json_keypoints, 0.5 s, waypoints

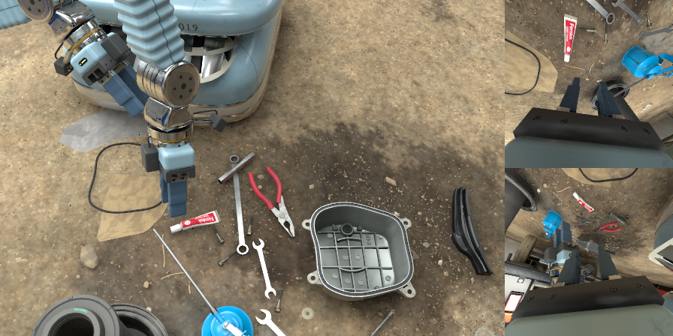R 381 45 221, 35 68 -65, -90 5 -43, 34. L 521 132 138, 44 2 -90, 73 57 37, 34. Camera 880 337 844, -54 -10 -84, -18 98 0
{"right": {"points": [339.4, -36.0, 298.9, 405.8, 43.7, 232.6, 356.9, 46.5, 209.3]}, "left": {"points": [468.6, 128.8, 245.8, 540.8, 147.2, 148.0, 501.2, 116.2, 127.9]}}

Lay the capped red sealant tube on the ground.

{"done": true}
